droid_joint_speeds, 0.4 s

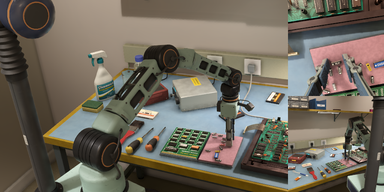R joints -1 59 -17 68 17 56 53, 648 -91 860, -1 0 -100, -95 -32 1, 35. Torso joints 377. Base. Camera -585 -769 1815, 65 60 -46, 63 -77 -10

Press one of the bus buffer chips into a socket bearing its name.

[0.00, 0.00, 0.00, -0.01, 0.00, 0.00, 0.00, 1.00, 0.000, 0.000, 0.000, 0.000]
